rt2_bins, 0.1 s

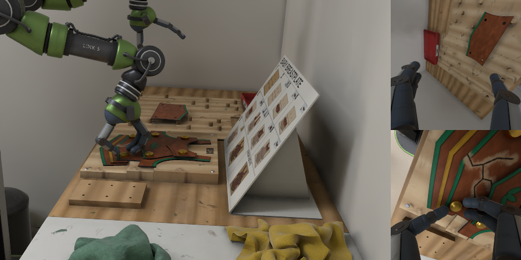R 359 -196 7, 2 0 -100, 83 56 2, 24, tips 0 -21 129, 12 20 130, -12 20 131. L 442 269 196, 58 8 -81, -80 -11 -59, 126, tips 0 75 145, 12 -74 147, -12 -74 147. Base. Camera 465 -1261 453, 6 94 -33, 100 -5 4

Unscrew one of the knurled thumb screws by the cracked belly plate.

0 128 128 128 128 129 85 206 128 128 128 128 128 128 128 128 128 128 128 128 128 128 128 0 128 128 128 128 128 128 128 128 128 128 128 128
